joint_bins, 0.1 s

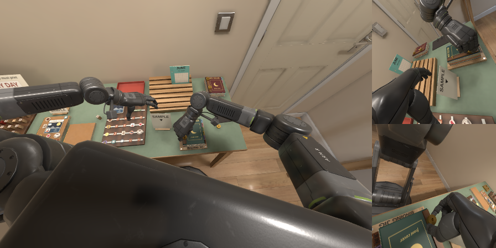R joints 60 5 -89 81 97 -75 -79, 281 98 77, 0 0 -100, -86 51 0, 8, tips 15 31 124, 15 64 125, 7 44 63, -10 42 57, -22 41 51. L joints 95 94 -121 128 79 -34 -9, 308 315 162, 0 0 -100, -73 68 0, 96, tips 15 23 117, 21 -117 118, 4 -118 119, -13 -118 115, -28 -115 94. Torso joints 396. Base. Head 17 62. Camera 53 22 669, 45 14 -88, 29 -96 0

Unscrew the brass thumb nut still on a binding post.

129 124 127 124 128 121 118 0 128 124 129 127 131 129 128 128 128 128 128 128 128 128 128 128 128 128 128 127 128 129 255 128 128 128 128 128 128 128 128 128 128 128 128 128 128 128 128 128 128 128 128 128
